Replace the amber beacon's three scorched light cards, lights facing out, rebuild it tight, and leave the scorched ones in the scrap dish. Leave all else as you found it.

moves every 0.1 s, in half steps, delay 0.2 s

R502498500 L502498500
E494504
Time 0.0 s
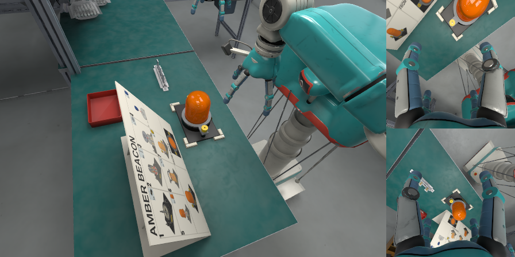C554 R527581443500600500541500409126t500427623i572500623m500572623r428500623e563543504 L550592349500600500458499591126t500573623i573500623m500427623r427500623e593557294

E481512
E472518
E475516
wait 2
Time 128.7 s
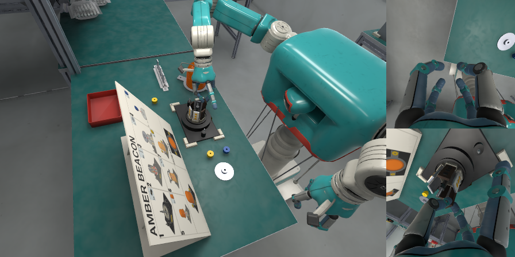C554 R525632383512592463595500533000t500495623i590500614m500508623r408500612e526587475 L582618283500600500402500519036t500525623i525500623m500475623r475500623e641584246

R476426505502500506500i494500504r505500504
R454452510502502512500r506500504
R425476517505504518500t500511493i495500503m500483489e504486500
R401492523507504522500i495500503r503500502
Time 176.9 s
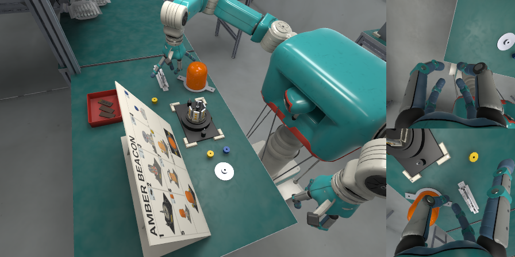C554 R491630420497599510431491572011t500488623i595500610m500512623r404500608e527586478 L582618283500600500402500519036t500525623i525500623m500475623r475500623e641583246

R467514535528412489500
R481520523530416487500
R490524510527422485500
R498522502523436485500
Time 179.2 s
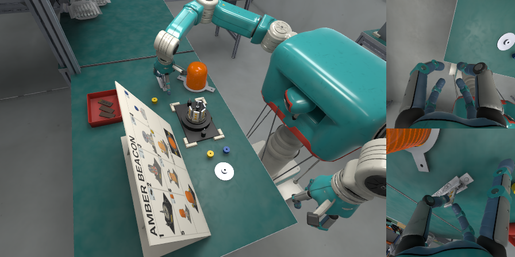C554 R482649430487592537405500468011t500488623i595500610m500512623r404500608e524593474 L582618283500600500402500519036t500525623i525500623m500475623r475500623e641583246

Rt500504500m500496500
Rt500505500m500495500
Rt500505500m500495500
Rt500505500m500494500
R502494502t500502500m500497500
R502482502t500504497i501500499m500492495r501500501
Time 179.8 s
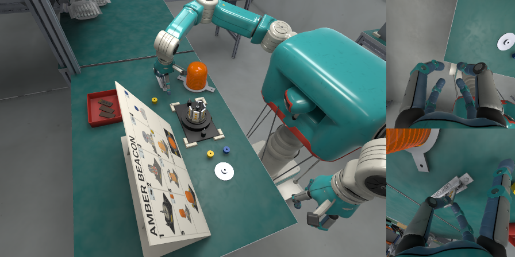C554 R482649430487592537405500468003t500492623i595500610m500509624r404500608e524593474 L582618283500600500402500519036t500525623i525500623m500475623r475500623e641583246

R500466500t500508494i498500501m500486491r505500504
R500446500t500512492i495500504m500483488
R502428500t500511493i494500505m500485490r505500504e508458498
R504404500500502500500i496500503m500485490r505500504e514428490
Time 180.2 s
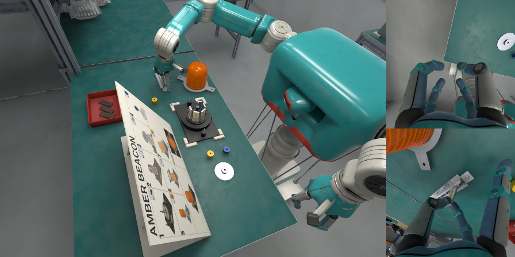C554 R482644430487592537405500468000t500493623i592500612m500507623r406500610e525591474 L582618283500600500402500519036t500525623i525500623m500475623r475500623e641583246

R504388498500506500500t500511494i497500502r505500504e519414483
R508396494500522500500r506500504e517424473
R512418486500542500500i498500502r506500504e511440460
R517452477500562500500i497500502r506500504e502456448
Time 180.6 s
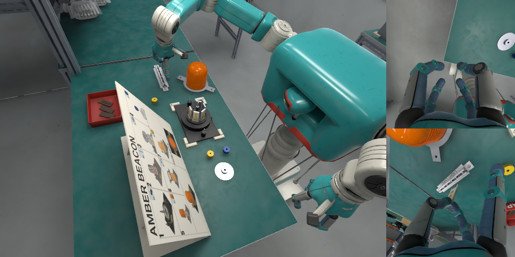C554 R483624430489592537404500471000t500493623i586500617m500506623r412500615e528575470 L582618283500600500402500519036t500525623i525500623m500475623r475500623e641583246

R521478471500578500500i498500501r506500503e496476448
R523492469502588500500r506500503e490496452
R523498467500592500500e489506460
R523500467500592500500i504500498r505500502e493508474
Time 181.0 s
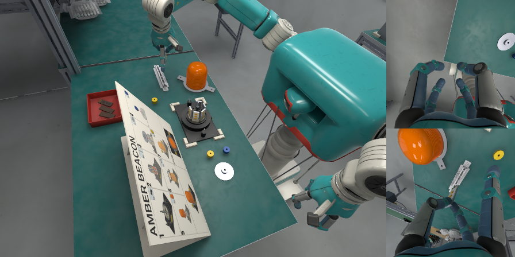C554 R487615424508592538402500521000t500493623i582500620m500507623r419500619e528569459 L582618283500600500402500519036t500525623i525500623m500475623r475500623e641583246

R523498469500592500500e496506486
R525496469500592500500e498504498
R525498471500594500500e502500512
R525498471500594500500
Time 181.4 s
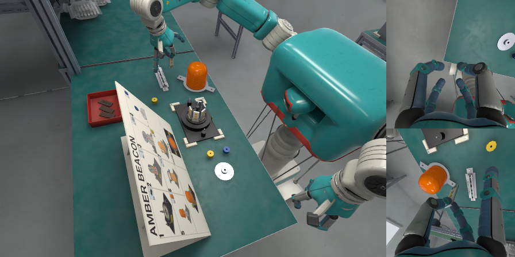C554 R492615417531592524437500578000t500493623i583500619m500507623r424500621e526570456 L582618283500600500402500519036t500525623i525500623m500475623r475500623e641583246

R527496471500592502500
R529496469500592500500
R527496469500594500500i499500501
R527498469500594500500e524482549
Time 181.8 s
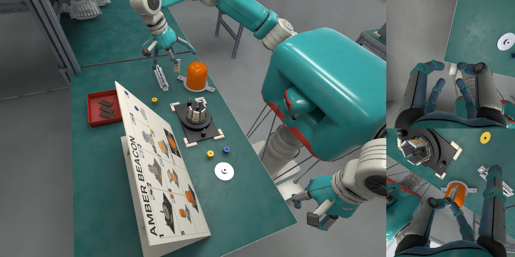C554 R497615410539592500501500600000t500493623i585500618m500507623r425500622e528569463 L582618283500600500402500519036t500525623i525500623m500475623r475500623e641583246

R529498469500594500500
R529496469500594500500t500511493i500500499
R529498471500594500500
R529498469500594500500
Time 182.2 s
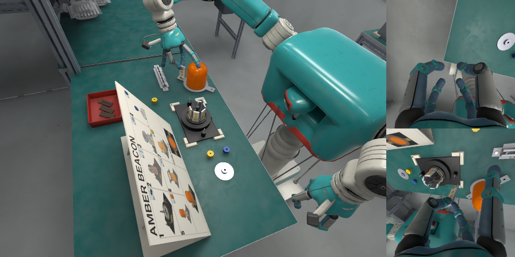C554 R503615402530592475565500576000t500493623i583500619m500507623r425500622e534565473 L582618283500600500402500519036t500525623i525500623m500475623r475500623e641583246

R531498469500594500500e533470525
R529496467500594500500
R529496467500594500500
R529498467500594500500
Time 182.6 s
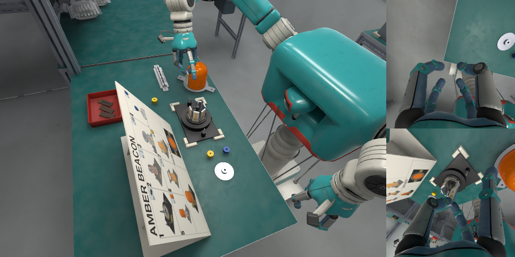C554 R508615395507592462598500517000t500494622i581500620m500507623r425500622e540559479 L582618283501600500402501519036t500525623i525500623m500475623r475500623e641583246

R527500467500590500500
R523510473500576500500
R517524479500558500500e499480462
R510536488500536500500e483506477
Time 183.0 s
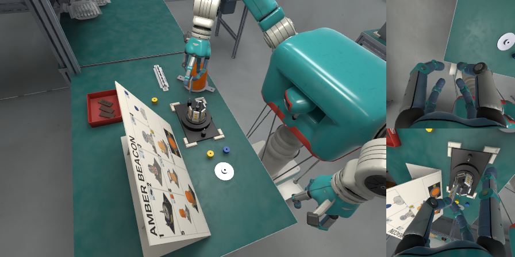C554 R513616387482592466588500453000t500494622i581500620m500507623r425500622e545550472 L582618283500600500402500519036t500525623i525500623m500475623r475500623e641583246

R504538496500516500500
R502524500
hold
hold
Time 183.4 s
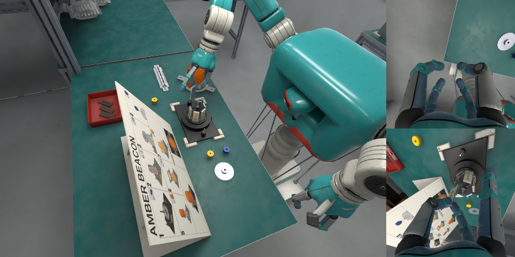C554 R515623385475592471576500435000t500494622i581500620m500507623r425500622e542551469 L582618283500600500402500519036t500525623i525500623m500475623r475500623e641583246

hold
R502496500498502500500
hold
R502496502500500500500
hold
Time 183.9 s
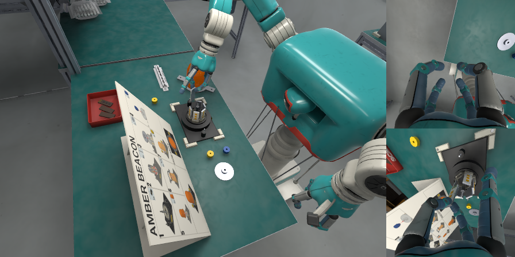C554 R515624385474592470575500434000t500494622i581500620m500507623r425500622e542551469 L582618283500600500402500519036t500525623i525500623m500475623r475500623e641583246

hold
hold
R500518500498500502500
R500540500496498502500
R500552500
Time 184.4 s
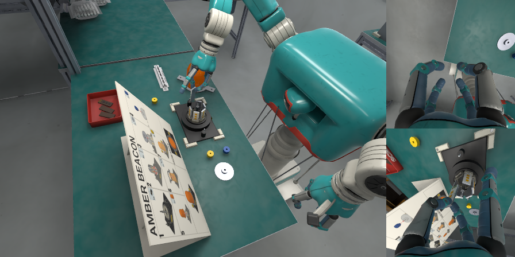C554 R515625385474592470576500435000t500494622i581500620m500507623r425500622e542551469 L582618283500600500402500519036t500525623i525500623m500475623r475500623e641583246

R502550500498500502500
R502542500
R502528500
R502514502
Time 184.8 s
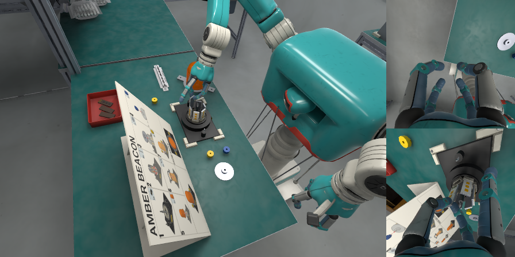C554 R515636385473591468576500435000t500494622i581500620m500507623r425500622e538554466 L582618283500600500402500519036t500525623i525500623m500475623r475500623e641583246

hold
hold
hold
R500500500
R500504500
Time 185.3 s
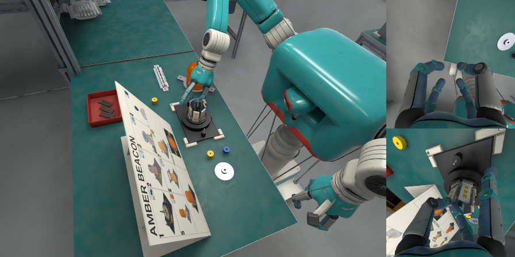C554 R515638385473591468576500435000t500494622i581500620m500507623r425500622e538555466 L582618283500600500402500519036t500525623i525500623m500475623r475500623e641583246

R500508500
R502508500
R502508500e492510500
R502508502e490516504
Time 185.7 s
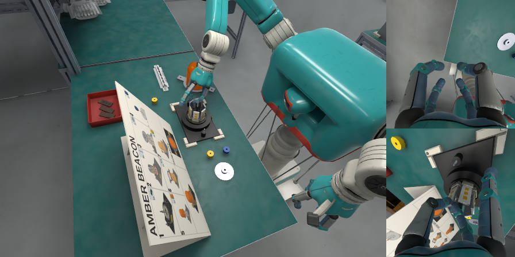C554 R515640385473591468576500435000t500494622i581500620m500507623r425500622e537556465 L582618283500600500402500519036t500525623i525500623m500475623r475500623e641583246

R500510502e490514502
R500508500
R502496500
hold
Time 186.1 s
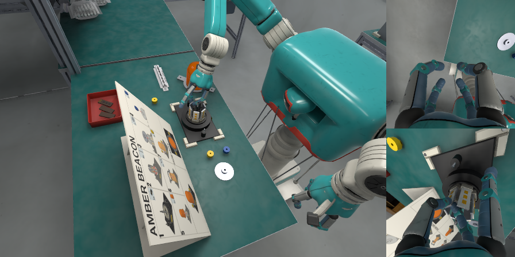C554 R515642385473591468576500435000t500494622i581500620m500507623r425500622e535558465 L582618283500600500402500519036t500525623i525500623m500475623r475500623e641583246

hold
hold
hold
hold
Rt500510494m500485491
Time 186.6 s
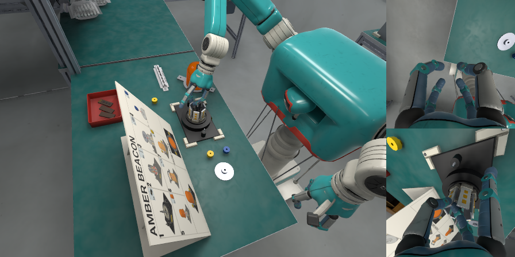C554 R515642385473591468576500435000t500494622i581500620m500507623r425500622e535558465 L582618283500600500402500519036t500525623i525500623m500475623r475500623e641583246

Rt500505497i502500499m500493496
Rt500499500i501500500m500501500
Rt500498500m500502500
Rt500497500m500502500
Rt500497500i499500500m500503500
Ri501500499r497500499
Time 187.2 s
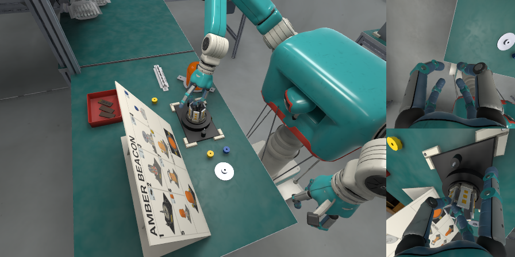C554 R515642385473591468576500435004t500492623i581500620m500509623r425500622e535558465 L582618283500600500402500519036t500525623i525500623m500475623r475500623e641583246

Rt500498500i508500495r491500495
Rt500498500i511500493m500502500r486500492
R502484502i510500493r486500492
R502464502i508500493r489500492
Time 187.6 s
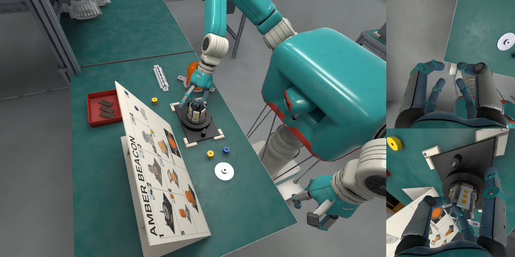C554 R515642385473591468576500435009t500489623i585500618m500511623r420500619e535558465 L582618283500600500402500519036t500525623i525500623m500475623r475500623e641583246

R500450500506500496500i504500497r493500494
R500448498514500490500i503500497r496500497
R500460498525500479500i503500497
R498474498535500471500i503500497
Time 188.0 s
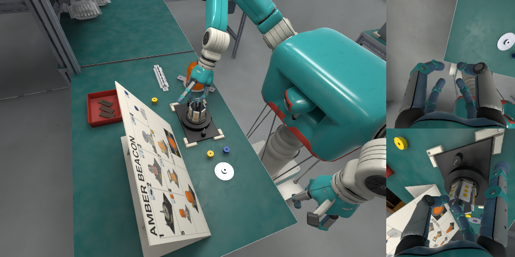C554 R515635385475593471576500435011t500488623i592500613m500512623r408500612e537555466 L582618283500600500402500519036t500525623i525500623m500475623r475500623e641583246

R500484496537498469500i506500495r498500498
R502488496531500473500
R502490498519500483500r499500499
Ri502500498
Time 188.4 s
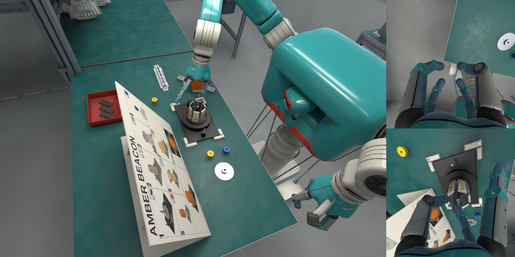C554 R515630385495600494576500436011t500488623i593500611m500513623r405500609e535555454 L582618283500600500402500519036t500525623i525500623m500475623r475500623e641583246

hold
hold
hold
Rt500496502i499500501m500504502r501500501
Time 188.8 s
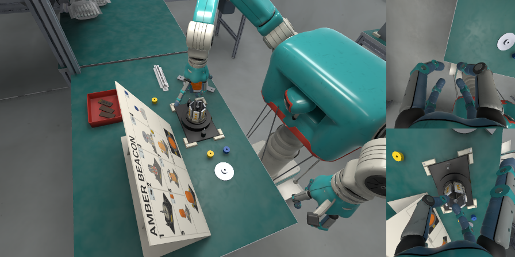C554 R515630385500600500576500435011t500488623i596500608m500513623r404500609e534555452 L582618283500600500402500519036t500525623i525500623m500475623r475500623e641583246

Rt500480506i493500506m500520506r507500506
Rt500460506i484500511m500541505r515500511
Rt500449499i479500512m500552499r520500512
Rt500458495i482500510m500543495r518500510
Rt500476494r511500505
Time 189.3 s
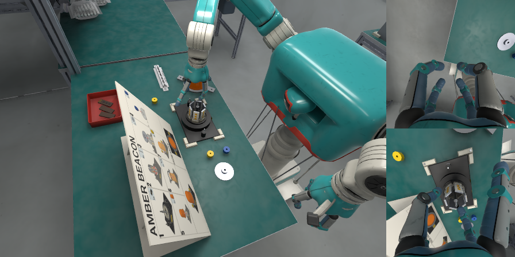C554 R515630385500600500576500435082t500451629i583500618m500546629r416500618e534555452 L582618283500600500402500519036t500525623i525500623m500475623r475500623e641583246

Rm500512496
Ri498500501
Rt500500499i499500500m500501499r502500500
R508498488t500509500i491500500m500491500r510500500
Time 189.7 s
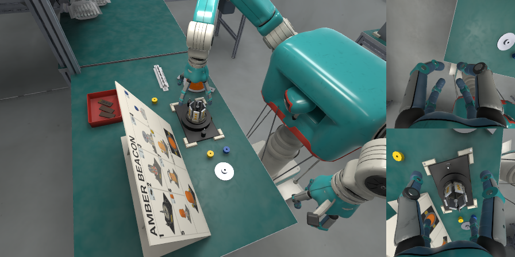C554 R515630385500600500576500435126t500428624i573500623m500572624r427500623e534555452 L582618283500600500402500519036t500525623i525500623m500475623r475500623e641583246

R519502467t500512500i488500500m500488500r512500500
R532506439t500512500i489500500m500489500r512500500
R543508412t500508499i490500499m500490499r511500499e507494414
R550508396t500506500i489500500m500490500r511500500
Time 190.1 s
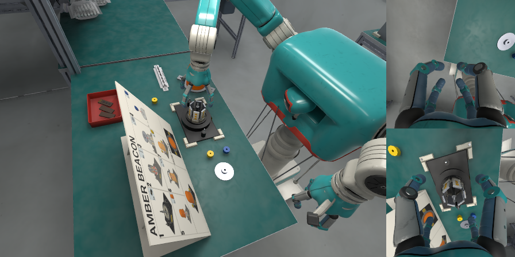C554 R518631378500600500576500435109t500439624i561500624m500561624r439500623e534555446 L582618283500600500402500519036t500525623i525500623m500475623r475500623e641583246

R554510388t500505500i489500500m500490500r512500500
R556512386t500505500i488500500m500489500r513500500
R558512384t500506500i488500500m500489500r512500500
R558512384t500508500i488500500m500489500r512500500
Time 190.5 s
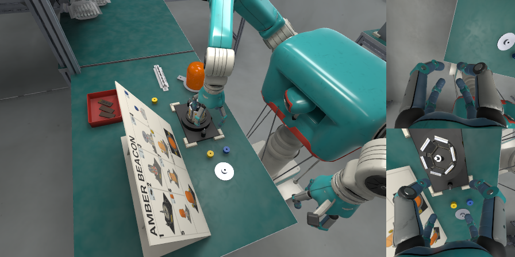C554 R529633354500600500576500435090t500446623i549500623m500550624r452500623e537556423 L582618283500600500402500519036t500525623i525500623m500475623r475500623e641583246

R556518384t500509500i488500500m500488500r512500500
R549532402t500509500i488500500m500488500r512500500
R537550425t500509500i488500500m500487500r512500500
R522556455t500512500i489500500m500488500r505500500
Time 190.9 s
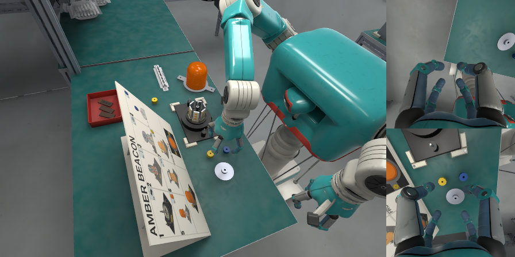C554 R541638330500600501576500435067t500456623i535500623m500536624r466500623e545565400 L582618283500600500402500519036t500525623i525500623m500475623r475500623e641583246

R511552480t500512500i494500500m500494500r505500500
R504532494t500512500i496500500m500496500r503500500
Rt500502499i495500499m500494498r506500499
Rt500505498i489500496m500489496r511500496
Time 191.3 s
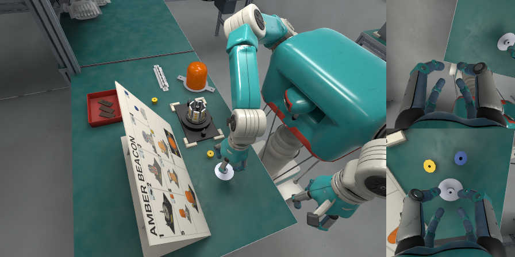C554 R544649324500600500576500435043t500470623i526500623m500527624r473500623e547572393 L582618283500600500402500519036t500525623i525500623m500475623r475500623e641583246

Rt500502499i498500499m500498499r502500499
Rt500507499i495500498m500495498r505500498
Rt500509498i491500497m500491497r508500497
Rt500499501i503500501m500503501r498500501
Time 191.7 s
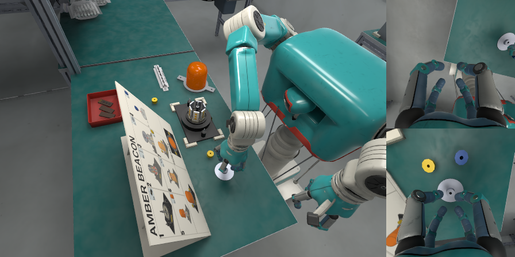C554 R543649324500600500576500435033t500474622i520500621m500520622r479500621e547572393 L582618283500600500402500519036t500525623i525500623m500475623r475500623e641583246

Rt500498502i507500503m500507503r493500503
Ri509500503m500509503
R502498500r495500502
hold
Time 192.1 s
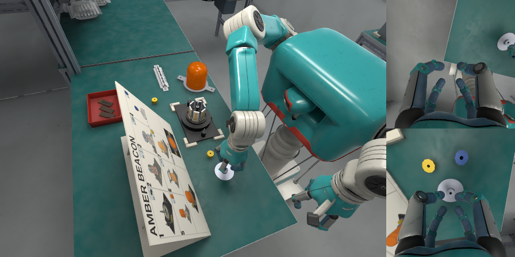C554 R543649324500600500576500435034t500475623i522500623m500523623r477500623e547572393 L582618283500600500402500519036t500525623i525500623m500475623r475500623e641583246

R502508500e492514500
R500524500e484528503
R500536500e484538495
R502540500
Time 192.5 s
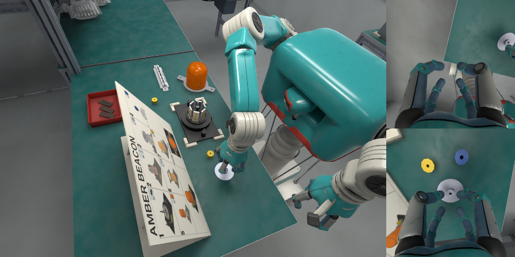C554 R543652324500600500576500435036t500475624i524500623m500524623r475500623e545575393 L582618283500600500402500519036t500525623i525500623m500475623r475500623e641583246

R502534500
R500524502
R502514502
hold
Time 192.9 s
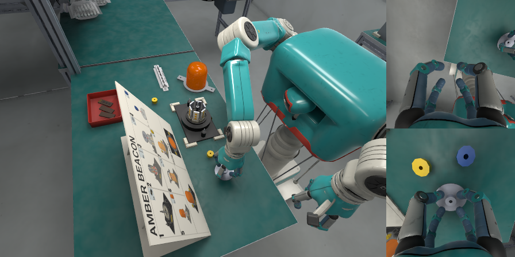C554 R543660324500600500576500435036t500475624i524500623m500524623r475500623e544580392 L582618283500600500402500519036t500525623i525500623m500475623r475500623e641583246

R502500500
hold
Rt500502500i499500500m500499500r501500500
Rt500510500i491500500m500491500r509500500
Rt500503499i497500499m500497499r503500499
Rt500506497i491500497m500491497r509500497
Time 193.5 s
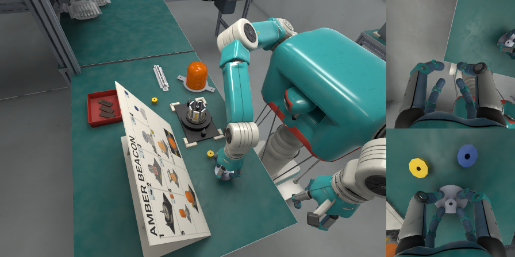C554 R543660324500600500576500435034t500476624i524500623m500524623r476500623e544581392 L582618283500600500402500519036t500525623i525500623m500475623r475500623e641583246

Rt500509496i487500495m500487495r513500495
R502492502
R502478502t500506498m500492497
R500464504500502500500
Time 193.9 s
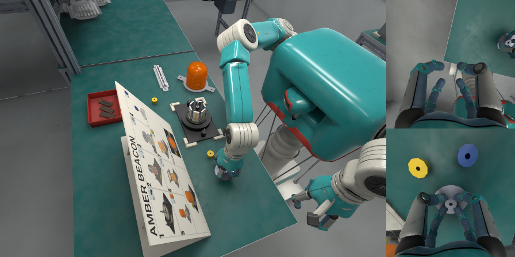C554 R543661324500600500576500435017t500485621i515500621m500515621r485500621e544581392 L582618283500600500402500519036t500525623i525500623m500475623r475500623e641583246

R498452508500504500500i492500496r508500496
R494430514500508500500
R493408522500512500500
R489394530500516500500
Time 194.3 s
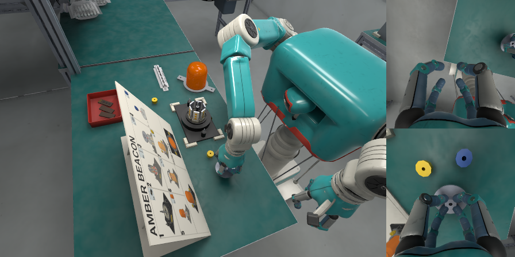C554 R543653325500600500575500434016t500485621i515500622m500515621r485500622e544575394 L582618283500600500402500519036t500525623i525500623m500475623r475500623e641583246

R485392539500518500500
R478406555500524500500
R469428573500530500500
R461456591502536500500
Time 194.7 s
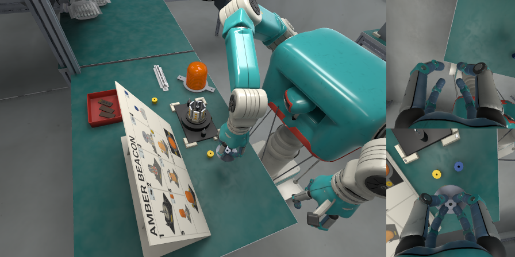C554 R540631332500600500566500425016t500485621i515500622m500515621r485500621e543561405 L582618283500600500402500519036t500525623i525500623m500475623r475500623e641583246

R456478604502540500500
R452492610500542500500
R452496612500542500500
R456496606500540500500
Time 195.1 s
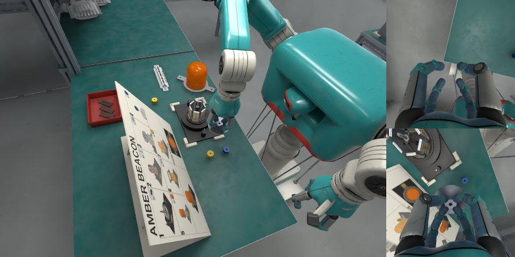C554 R531624352500600500543500410016t500485621i515500622m500515621r485500621e538554425 L582618283500600500402500519036t500525623i525500623m500475623r475500623e641583246

R459496595502536500500
R467498577502530500500
R476498555500522500500e504494544
R489498530500512500500
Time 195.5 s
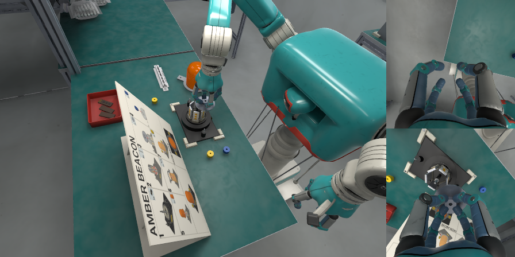C554 R521624374500600500516500401016t500485621i515500622m500515621r485500621e537552444 L582618283500600500402500519036t500525623i525500623m500475623r475500623e641583246

R496496512
hold
hold
hold
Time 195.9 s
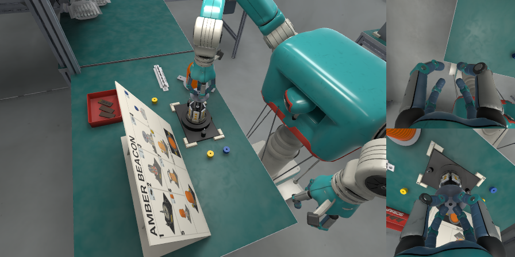C554 R519624379500600500508500400016t500485621i515500622m500515621r485500621e537551447 L582618283500600500402500519036t500525623i525500623m500475623r475500623e641583246

hold
hold
R502516500
R502532500
R500534500
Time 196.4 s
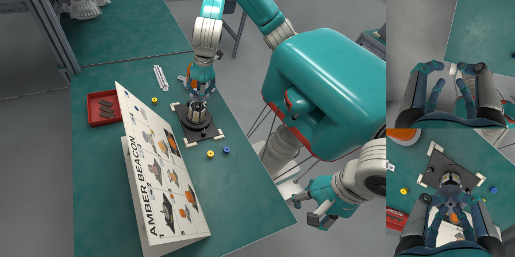C554 R519625379500600500508500400016t500485621i515500622m500515621r485500621e537551447 L582618283500600500402500519036t500525623i525500623m500475623r475500623e641583246

R500524500
R502512500
hold
hold
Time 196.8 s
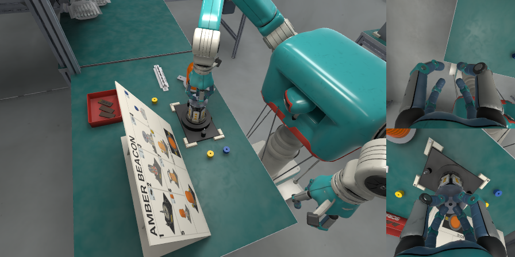C554 R519631379500600500508500400016t500485621i515500622m500515621r485500621e535554446 L582618283500600500402500519036t500525623i525500623m500475623r475500623e641583246

hold
R502498502
R502504500
R500508500
R500508500
R502506502
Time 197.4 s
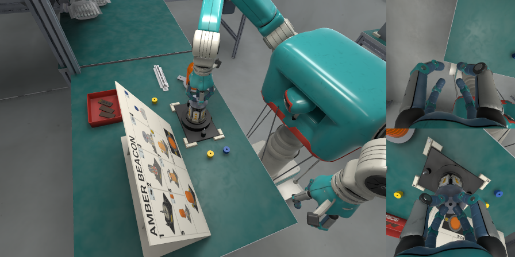C554 R519633379500600500508500400016t500485621i515500622m500515621r485500621e535554445 L582618283500600500402500519036t500525623i525500623m500475623r475500623e641583246

R502506502
R502508502
R502508500
R502508500
